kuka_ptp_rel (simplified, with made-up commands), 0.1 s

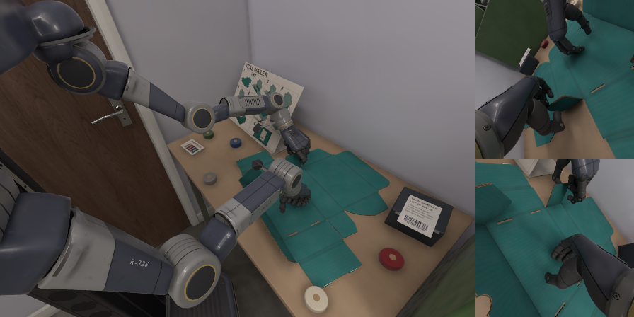R joints -14 35 -25 51 18 -58 -4, 522 52 20, -19 -8 -98, 79 59 -20, 34, tips 15 20 125, 21 68 124, 4 69 124, -12 73 121, -28 77 109. L joints 10 51 20 23 29 -71 -112, 631 221 46, 21 -2 -98, -25 97 -7, 19, tips 17 -23 106, 17 -71 108, 6 -44 74, -10 -40 66, -21 -39 60. Torso joints 676. Base. Camera 330 -366 649, 9 74 -66, 97 -22 -12

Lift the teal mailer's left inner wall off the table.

R: PTP_REL {A1 -0.09, A2 0.09, A3 0.02, A4 -0.42, A5 0.08, A6 0.29, A7 -0.08}
R: GRIP(48.0)
R: SET_index({index_x 0.0, index_y 1.0, index_z 0.2})
R: SET_middle({middle_x -0.1, middle_y 1.1, middle_z 0.1})
L: PTP_REL {A1 -1.32, A2 -3.72, A3 0.55, A4 8.14, A5 0.00, A6 -3.90, A7 5.70}
L: GRIP(28.5)
